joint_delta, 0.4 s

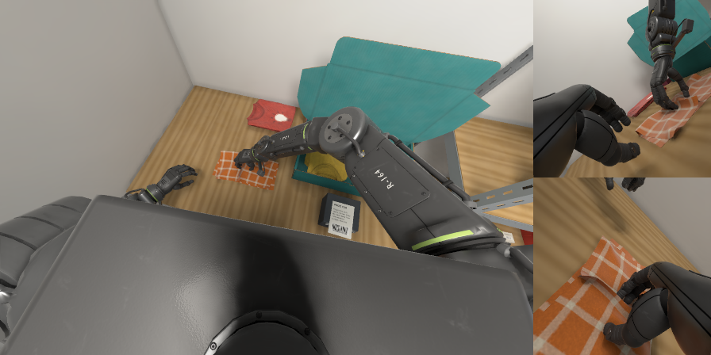R joints 75 -15 -145 56 1 9 97, 436 162 813, 0 2 -100, 10 99 2, 34, tips 13 18 104, 18 64 105, 3 66 105, -11 64 102, -23 66 92. L joints -42 48 2 95 -5 37 43, 330 339 873, 55 -38 -74, -66 35 -67, 23, tips 13 -21 105, 18 -57 106, 3 -57 105, -11 -58 102, -24 -59 92. Torso joints 844. Base. Camera 110 13 1491, 40 7 -91, 18 -98 0

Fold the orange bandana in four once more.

R493503505494498502494480t501511499i500491499m500492500r500491500l500491500 L500500500500500500500500t500500500i500500500m500500500r500500500l500501500 B500500500
